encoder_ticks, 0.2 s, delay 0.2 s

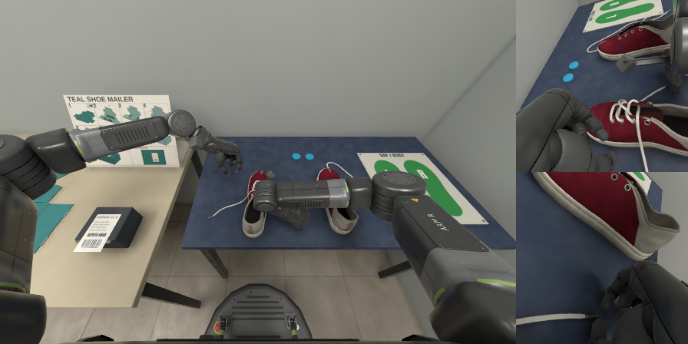R joints 70 20 -99 100 61 -115 173, 381 -128 3, 0 -1 -100, 3 -100 1, 5, tips 18 32 107, 18 62 108, 7 44 74, -10 40 66, -21 39 60. L joints 93 41 -99 90 117 -49 -20, 486 87 157, -24 -13 -96, -47 88 0, 5, tips 15 -32 124, 15 -62 125, 7 -44 74, -10 -40 66, -21 -40 60. Torso joints 275. Base. Head 0 46. Camera 100 1 602, 66 0 -76, 0 -100 0
2850,2271,919,3186,2737,739,4011,5,18,32,107,18,62,108,7,44,74,-10,40,66,-21,39,60,3104,2516,923,3077,3378,1488,1826,5,15,-32,124,15,-62,125,7,-44,74,-10,-40,66,-21,-40,60,275,0,0,2048,2048,2569

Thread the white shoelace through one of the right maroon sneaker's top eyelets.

2912,2283,893,3248,2770,741,3993,5,18,33,107,18,62,108,7,44,74,-10,40,66,-21,39,59,3104,2516,923,3077,3378,1488,1826,6,15,-33,124,15,-62,125,6,-43,74,-10,-40,66,-22,-40,59,275,0,0,2048,2048,2569
